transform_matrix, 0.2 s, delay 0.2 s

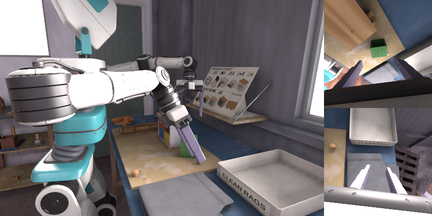R 450 -366 182, 45 -14 -88, 0 -99 15, 55. L 537 -16 218, -11 -32 -94, 95 -32 0, 106. Base. Camera 255 -864 448, 17 96 -22, 98 -18 0
right matrix: 0.893 0.000 0.451 0.450 0.069 -0.988 -0.135 -0.366 0.446 0.152 -0.882 0.182; gripper: 0.055
left matrix: 0.301 0.947 -0.110 0.537 0.891 -0.320 -0.321 -0.016 -0.339 -0.002 -0.941 0.218; gripper: 0.106
base: 0.000 0.000 0.000

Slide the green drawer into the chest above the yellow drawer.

right matrix: 0.892 0.000 0.451 0.451 0.069 -0.988 -0.137 -0.363 0.446 0.154 -0.882 0.183
left matrix: 0.303 0.947 -0.107 0.537 0.891 -0.321 -0.321 -0.014 -0.339 0.002 -0.941 0.218
base: 0.004 0.000 -0.015
